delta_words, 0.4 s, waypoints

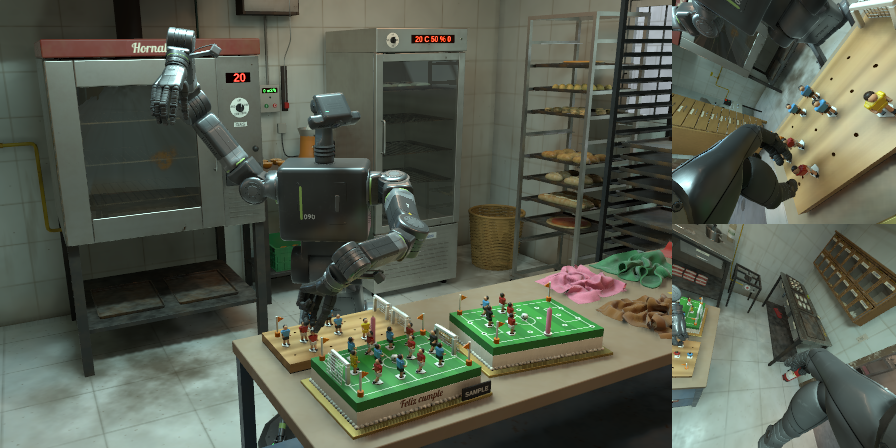R -418 166 1681, 0 100 0, -12 0 -99, 96, tips 15 -12 123, 21 106 124, 4 106 125, -13 107 122, -28 104 102. L -65 658 1455, -31 94 -15, 45 0 -89, 26, tips 14 -26 124, 24 -67 125, 6 -67 125, -10 -40 66, -21 -39 60. Base. Camera 756, 0 26 96, 100 1 0

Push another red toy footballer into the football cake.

R right 0 L right 2 away 1t500500500i500500500m500500500l500500500 B500500500
